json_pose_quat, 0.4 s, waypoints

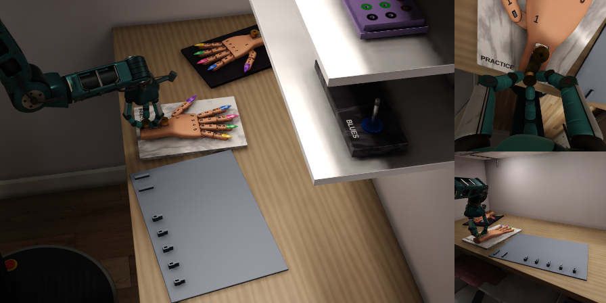R 415 176 68, 1 0 -100, -16 -99 0, 24, tips 0 -21 152, 17 10 153, -17 10 152. Base. Camera 401 -1238 1389, 12 69 -72, 99 -16 0
{"arm": {"position": [0.415, 0.176, 0.068], "rotation": [0.001, 0.997, -0.081, 0.003], "gripper": 0.024, "thumb": [0.000, -0.021, 0.152], "index": [0.017, 0.010, 0.153], "middle": [-0.017, 0.010, 0.152]}, "base": [0.000, 0.000, 0.000]}

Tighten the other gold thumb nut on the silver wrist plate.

{"arm": {"position": [0.415, 0.176, 0.072], "rotation": [0.001, 0.942, 0.336, 0.001], "gripper": 0.032, "thumb": [0.000, -0.023, 0.152], "index": [0.021, 0.012, 0.152], "middle": [-0.021, 0.012, 0.152]}}
